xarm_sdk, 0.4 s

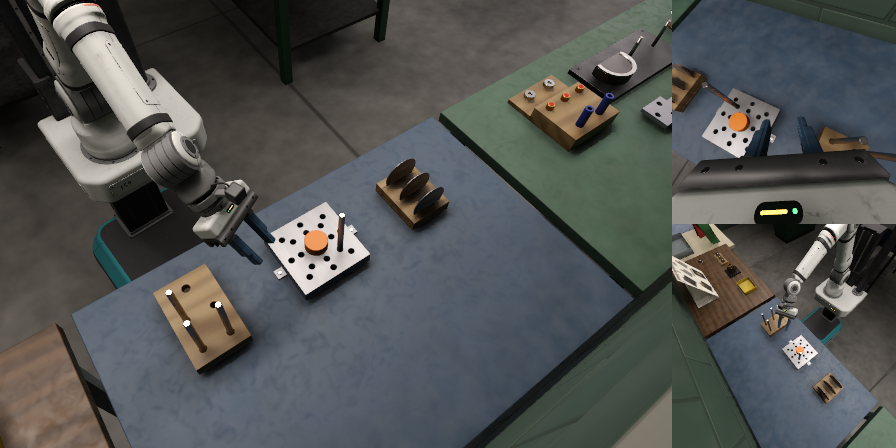R 663 51 194, 55 26 -79, 42 -91 0, 37. Base. Camera 1067 -144 960, -39 37 -84, 65 76 2
arm.set_servo_cartesian([663.1, 50.9, 194.2, -179.8, -37.4, 25.0])
arm.set_gripper_position(289)
base.move(0.0, 0.0, 0.0)

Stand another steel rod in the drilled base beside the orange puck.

arm.set_servo_cartesian([662.1, -47.8, 188.1, -180.5, -37.2, 16.4])
arm.set_gripper_position(265)
